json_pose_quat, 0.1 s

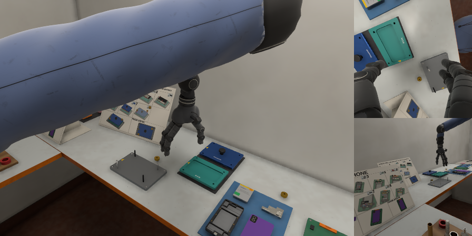R 818 -297 164, -2 0 -100, -85 52 2, 141, tips 0 -83 177, 15 81 178, -15 81 178. Base. Camera 119 -641 695, 78 42 -47, 49 -87 4
{"arm": {"position": [0.818, -0.297, 0.164], "rotation": [0.009, 0.488, -0.873, -0.008], "gripper": 0.141, "thumb": [0.000, -0.083, 0.177], "index": [0.015, 0.081, 0.178], "middle": [-0.015, 0.081, 0.178]}, "base": [0.000, 0.000, 0.000]}

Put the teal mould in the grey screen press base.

{"arm": {"position": [0.847, -0.338, 0.128], "rotation": [0.005, 0.580, -0.814, -0.006], "gripper": 0.142, "thumb": [0.000, -0.083, 0.176]}}
